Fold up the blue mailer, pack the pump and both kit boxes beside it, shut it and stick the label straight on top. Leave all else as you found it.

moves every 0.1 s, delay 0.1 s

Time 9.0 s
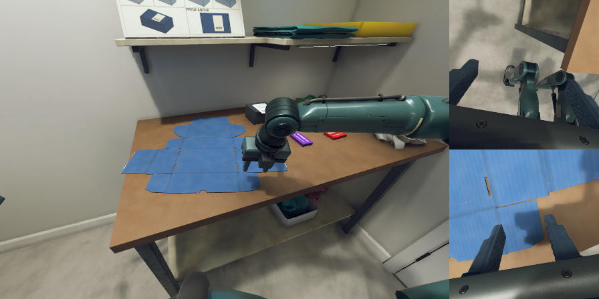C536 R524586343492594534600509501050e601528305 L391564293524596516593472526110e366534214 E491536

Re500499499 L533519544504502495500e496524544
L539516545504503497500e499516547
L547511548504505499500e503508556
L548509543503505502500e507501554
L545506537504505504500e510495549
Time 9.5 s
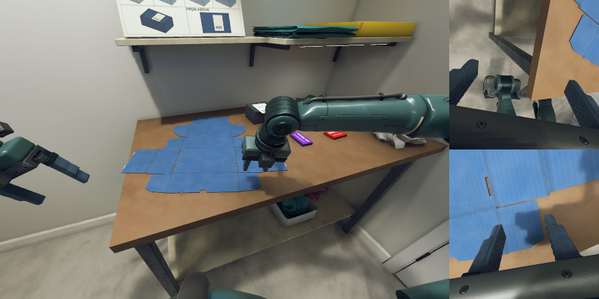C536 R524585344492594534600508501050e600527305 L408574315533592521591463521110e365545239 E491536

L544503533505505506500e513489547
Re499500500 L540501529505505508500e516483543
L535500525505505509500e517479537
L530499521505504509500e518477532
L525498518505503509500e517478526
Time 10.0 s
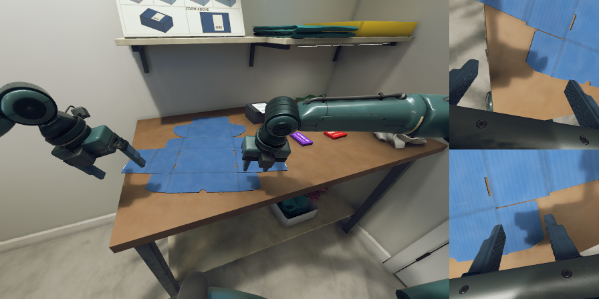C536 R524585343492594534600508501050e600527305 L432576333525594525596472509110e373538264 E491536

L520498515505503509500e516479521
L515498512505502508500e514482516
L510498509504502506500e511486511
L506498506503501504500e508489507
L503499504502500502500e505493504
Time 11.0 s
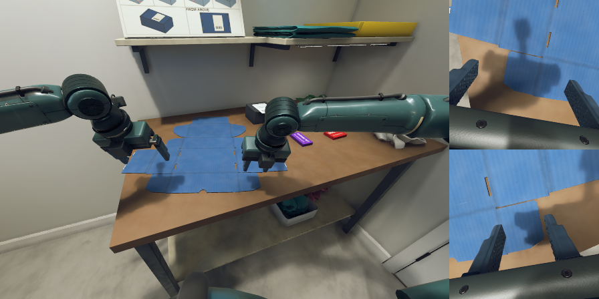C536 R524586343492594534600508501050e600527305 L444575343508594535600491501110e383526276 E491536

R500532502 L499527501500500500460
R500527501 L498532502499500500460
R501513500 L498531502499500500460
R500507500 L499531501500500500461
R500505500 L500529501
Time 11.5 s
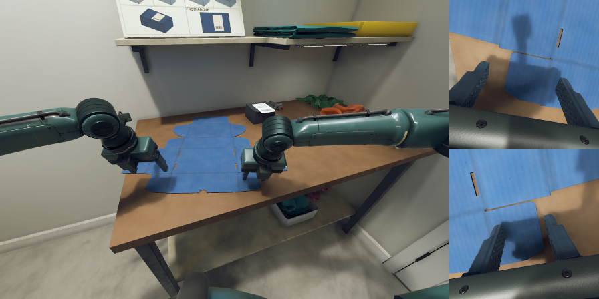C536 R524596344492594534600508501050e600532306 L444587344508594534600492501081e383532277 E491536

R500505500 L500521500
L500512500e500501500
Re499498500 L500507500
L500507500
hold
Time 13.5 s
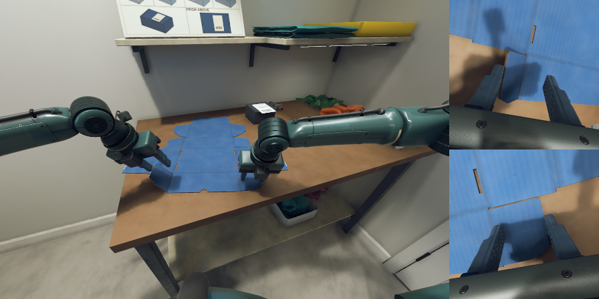C536 R523596344493594534600507501051e598531307 L453581344528589535595470501051e381533276 E491536

L535501501499500490500e510501512
L534514500499501491500
L528528500
L518540500
L511529501
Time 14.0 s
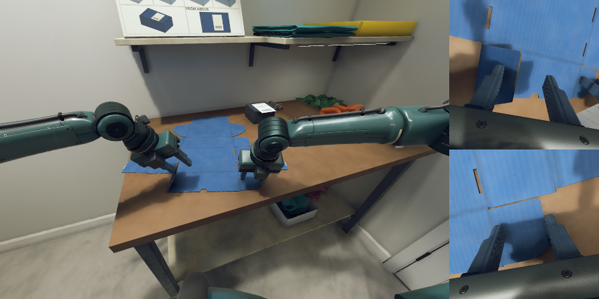C536 R522596344493594534600507501051e598530307 L469584344539586534591459501051e386534281 E491536

L504524500
R495502500 L500515500
R495501500
R495497500
R495492500
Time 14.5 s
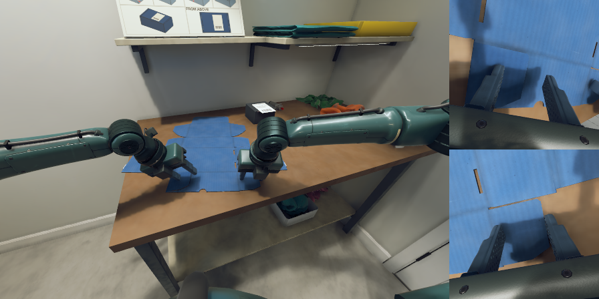C536 R522596344493594534600507501051e597531308 L470592344539585535591458500050e387539283 E491536

R495488500500500503500
R494486500500500506500
R492482500500499509500
R489479500500499512500
R484478500500500514500
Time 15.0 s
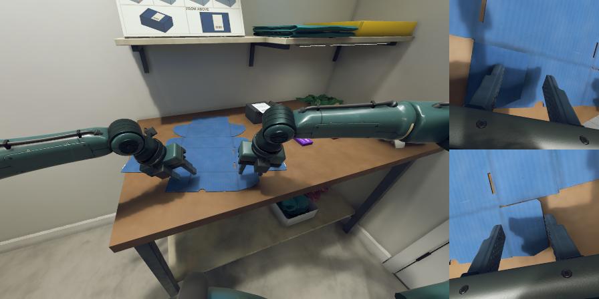C536 R520588344485593534599516501051e600529306 L470592345538586535591459501050e387539283 E491536

R479480500499500514500
R472484500499499513500
R467490500500499512500e489498507
R465502500499500510500
R466514500499500508500
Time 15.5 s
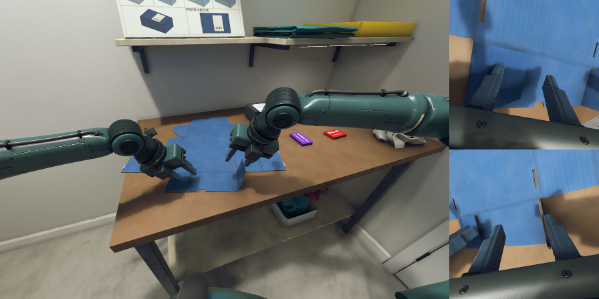C536 R508577344465587535593537501050e600528305 L470592345538585535591459500050e388539283 E491536

R472528500 L501506500499500499500
R482539500
R489529500500499502500
R497523500 L501503500
R503504501500500498500 L498493500499500502500
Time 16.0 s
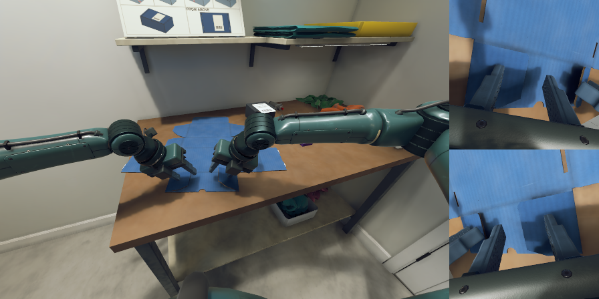C536 R497590344460585534591542502050e592534311 L470592345539585535591459500050e388539283 E491536

R507483501500501494500e496484500 L494481500499500505500
R512473501500500489500e495474499 L488473500500500510500
R516472500501500486500 L483473500500500514500
R520475500501500485500 L480475500500500515500
R520477504500500486500 L479478504500500513500
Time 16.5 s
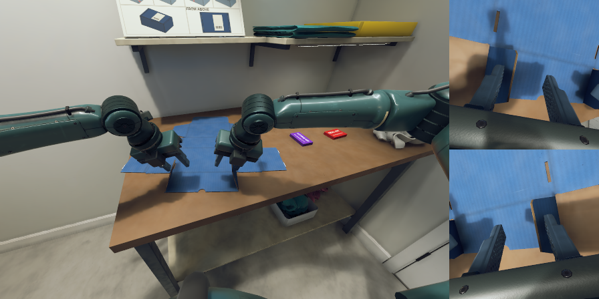C536 R503581344476591534597525501050e590527311 L464581344524591534597475501051e389531283 E491536

R516485523500500491500 L483485522500500509500e510487506
R512493543 L487493542e517495514
R512500551499500499500 L488500551500500502500e520501517
R512503552500500498500 L486503551
R513509550501500498500 L484508550500500502500
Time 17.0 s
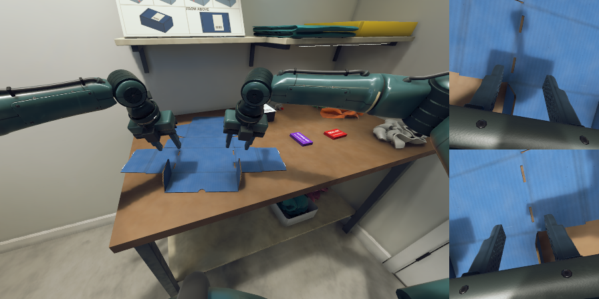C536 R511575362486593533599514501050e588523311 L456576362513593534599486501051e396526288 E491536

R515515549501500498500e488510507 L482515549500500502500
R516518548501500498500e485510508 L482518548501500502500
R515517546501500498500 L482518546501499502500
R512514537 L486515538501499502500
R509511528501500499500 L490512528501500502500
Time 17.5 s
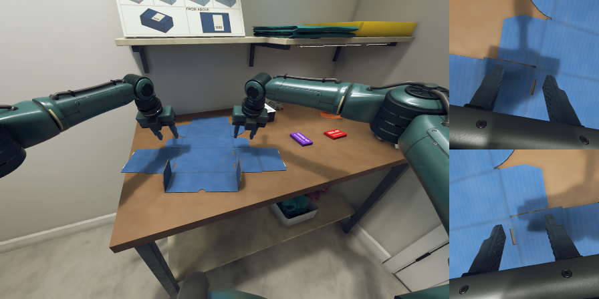C536 R520583387490594534599510501050e580529316 L447583387510594533599489501051e411533298 E491536

R507509523501500499500 L491509524
R507509522 L491509523501500501500
R505506515500500499500 L494506515
hold
hold
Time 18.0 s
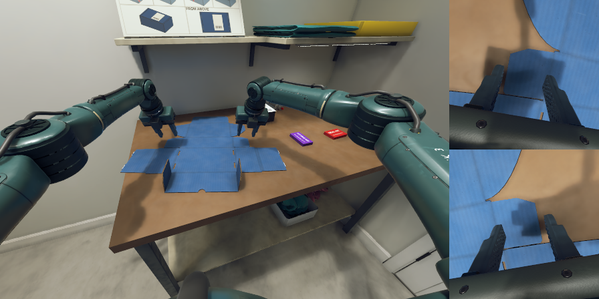C536 R523587398491594533600509501050e572534318 L443587397509594534600491501051e430538304 E491536

hold
R499513501 L500514500
R498525502 L499525499
R499524501 L499524500
R499514500 L501514500
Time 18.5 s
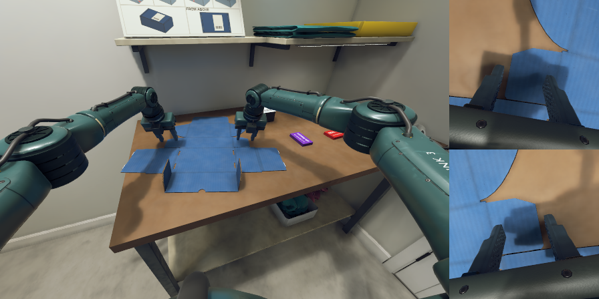C536 R523593398492594534600509501050e572537319 L443593397508594534600491501051e429541304 E491536

R496506499 L507506499
R492503500e493497501 L510501500
R492503500e494498501 L510498500
R494502500500500501500 L506493501
L503488501500500498500
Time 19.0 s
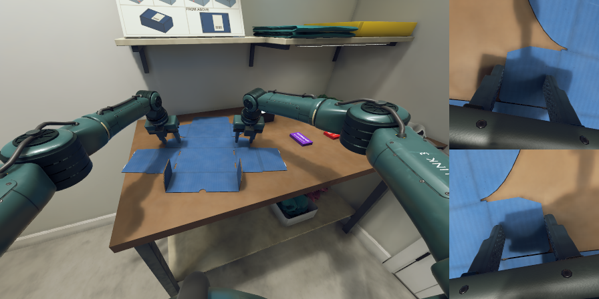C536 R521596398493594534600507501051e570538319 L445595397508594534600492501051e430543304 E491536

L504485500500500495500
L507482500500501492500
L510480500500501489500
L515479501500500487500
L520479501500500486500
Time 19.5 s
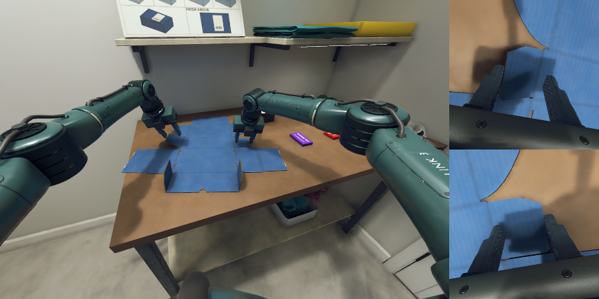C536 R521596398493594534600507500051e570538319 L447587397517592534598481501051e429540304 E491536

L528482501500501487500
L533489501500501489500
L537501501500500490500
L535514501500500492500
Re500501499 L529528501499501495500e507513501
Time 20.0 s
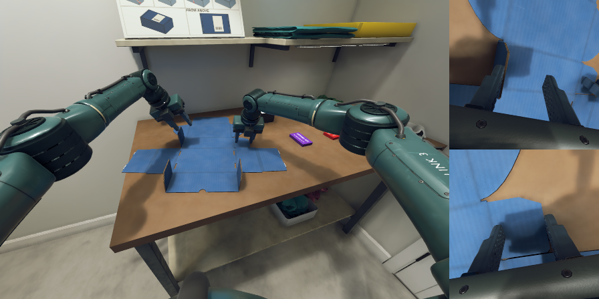C536 R521596399493594535600507501051e570538320 L460578398535587535592462501050e431538305 E491536

L518539501e508516501
L510529501e505514500
L504525500500500499500e501513500
R495502500 L500516501
R495501500 L499507500
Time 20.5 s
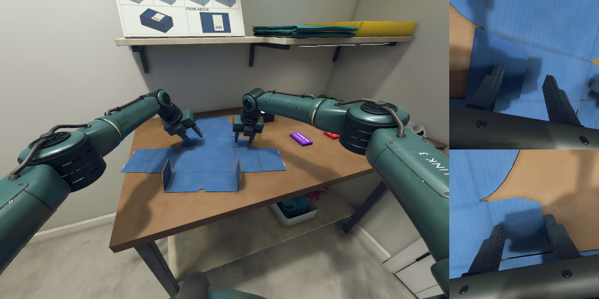C536 R521596398493594534600508501051e570538320 L470592398540585535591458500050e435544305 E491536

R495497500
R494493500
R494488500500499503500
R494485500500499505500 L500506500
R492482500500500509500
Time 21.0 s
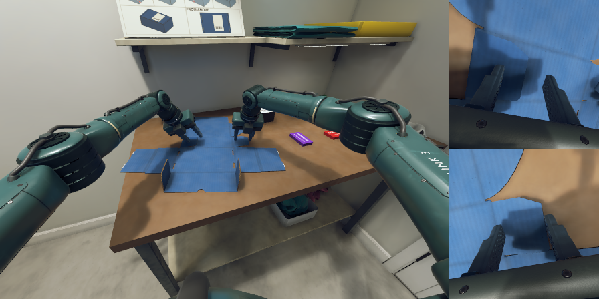C536 R520593398492594534600509501051e570537320 L469592398539585535591458500050e434545305 E491536

R489480500499500512500
R484479500499500514500
R478480500500500514500
R471484499500499513500e497498501
R466490499499499511500e489498502
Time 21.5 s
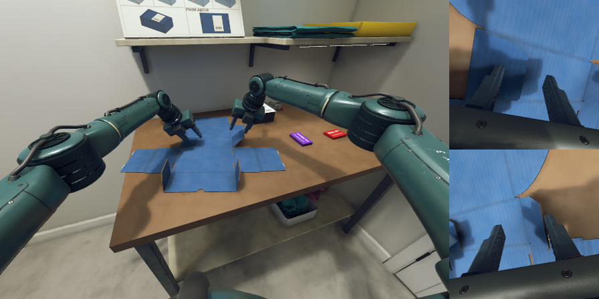C536 R514581399472589535595530500051e573536319 L469592398539585535591458500050e434545305 E491536

R463502499499499510500
R465515499499500508500
R472529499
R481540500498500501500
R489529501
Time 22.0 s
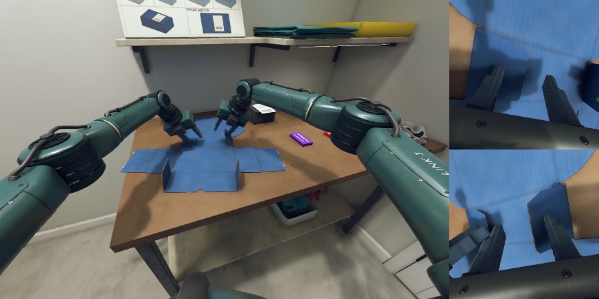C536 R497585398461586534591541501050e566538320 L469592398539585535591458500050e434545305 E491536

R497523500 L500504500499500500500
R503504501500500497500 L498494500499500502500
R508484501500500494500 L494481500499500506500
R513473501500500490500 L487473500500500510500
R517472500500500486500 L483472499500500514500
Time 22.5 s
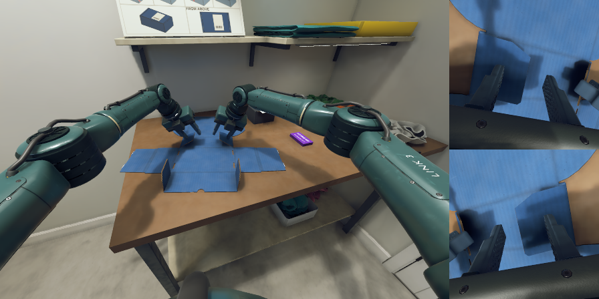C536 R498587398466588534593536501050e564540320 L467587398533588534593464501051e436542305 E491536

R519475500500500485500e491475498 L480475500500500515500
R520478501500500486486 L481478499500500514539
R516488507501500488500 L491487493500500509500
R509500511501500491500 L502496486500500505500
R506506513500500492500 L506502483
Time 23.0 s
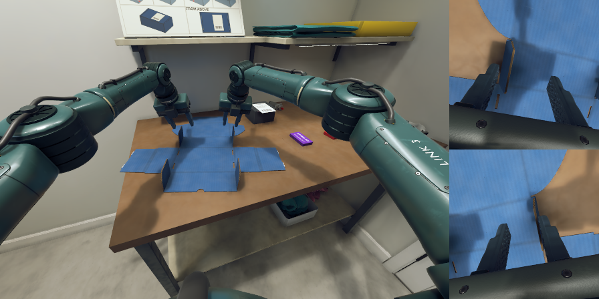C536 R507576400488593534599512501036e558530320 L460576396513593534599486501067e436533305 E491536

R507506513500500492500 L508502482499500502500e477492494
R507505513500500493500 L508501482499500502500
R506504509500500495500 L511501474500500504500
L516503462500500505500
R501500501501500499500 L520503454499500506500
